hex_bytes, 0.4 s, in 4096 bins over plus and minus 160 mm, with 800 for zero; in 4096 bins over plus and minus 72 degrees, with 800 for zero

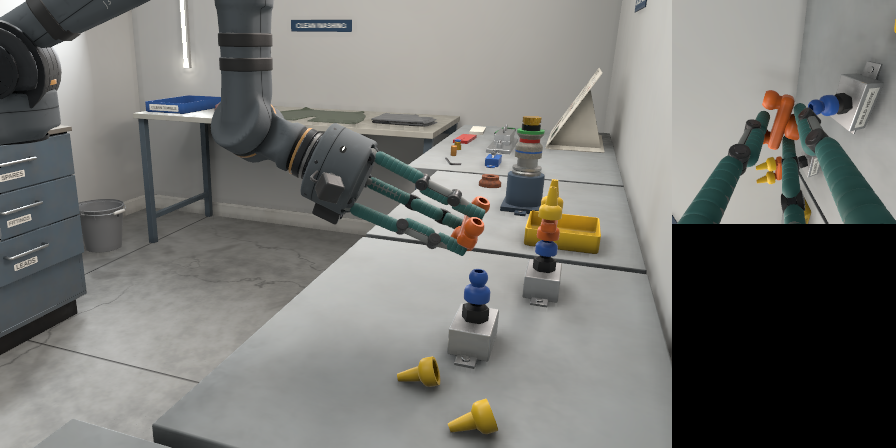R 157 220 694, 90 38 -22, -43 67 -60, 37. Camera 369, 0 30 95, 100 -1 0

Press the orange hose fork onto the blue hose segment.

8558358958AD9B46EAFE5
